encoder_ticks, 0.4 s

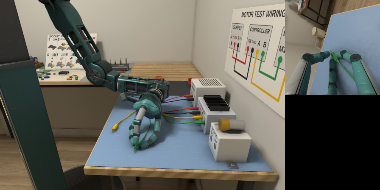R joints 58 20 65 -91 -99 -85, 85 -434 19, -72 -31 -62, 57 24 -79, 17, tips 0 -17 152, 14 8 152, -15 8 152. Torso joints 641. Base. Camera -211 -781 364, 63 68 -39, 72 -69 -3
2713,2274,2786,1010,925,1082,17,0,-17,152,14,8,152,-15,8,152,641,0,0,2048

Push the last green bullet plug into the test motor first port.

2713,2275,2779,1013,925,1089,11,0,-12,152,11,7,152,-12,7,152,641,0,0,2048
